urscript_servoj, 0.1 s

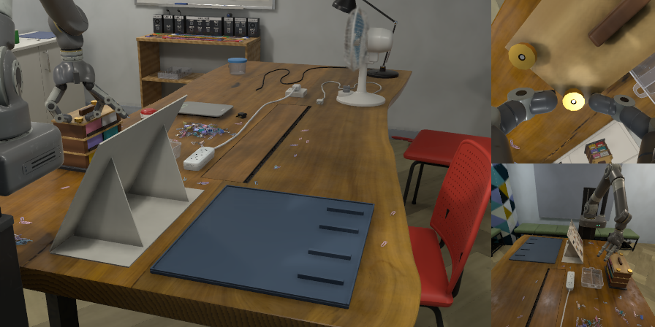R joints -27 32 -12 107 -4 49 46, 562 160 155, 0 0 -100, 66 -75 0, 34, tips 0 -30 158, 30 125 157, 0 28 160, -30 125 157. Torso joints 751. Base. Camera -765 -787 609, 89 30 -35, 32 -95 0
servoj([-0.4779, 0.5550, -0.2104, 1.8636, -0.0628, 0.8632, 0.8031])
rq_move(198)
set_thumb([0.000, -0.030, 0.158])
set_index([0.030, 0.125, 0.157])
set_middle([0.000, 0.028, 0.160])
set_ring([-0.030, 0.125, 0.157])
set_torso([0.751])
set_base([0.000, 0.000, 0.0000])

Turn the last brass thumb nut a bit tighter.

servoj([-0.4775, 0.5540, -0.2104, 1.8644, -0.0617, 0.8623, 0.8040])
rq_move(200)
set_thumb([0.000, -0.027, 0.158])
set_index([0.030, 0.124, 0.157])
set_middle([0.000, 0.026, 0.160])
set_base([0.000, 0.000, -0.0001])
